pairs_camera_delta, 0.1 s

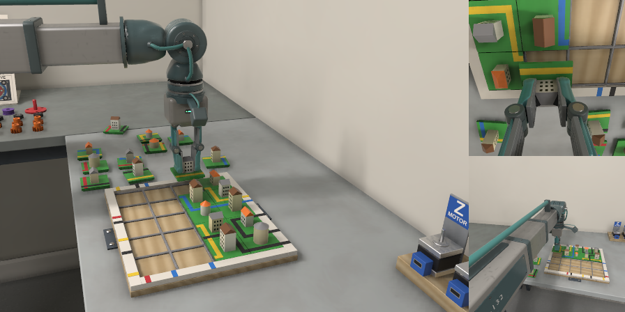R -90 13 848, -2 92 38, -93 12 -35, 20. Base. Camera 404, 2 -93 -38

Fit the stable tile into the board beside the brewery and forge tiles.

position x=-1 y=+16 z=+6 rotation rx=+0.0 ry=+0.1 rz=+0.0 grip=-20 | base forward=+0 left=+0 turn_left=+0.0
